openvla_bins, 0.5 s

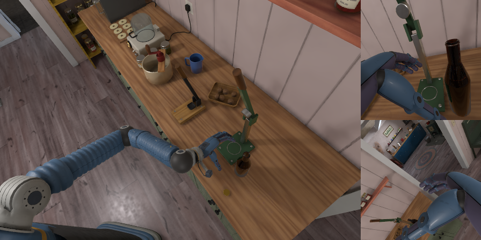R -78 419 62, 26 -75 60, 94 34 2, 116, tips 15 -27 139, 23 111 142, 6 111 142, -11 111 137. L 198 150 911, 67 39 63, -41 90 -11, 116, tips 15 27 139, 23 -111 142, 6 -111 142, -11 -112 137. Camera 1036, -14 -50 -85

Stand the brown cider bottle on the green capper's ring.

128 128 128 128 128 128 255 128 128 128 128 128 128 128 128 128 128 128 128 159 150 133 127 128 128 215 128 117 131 128 140 128 128 140 128 128 140 128
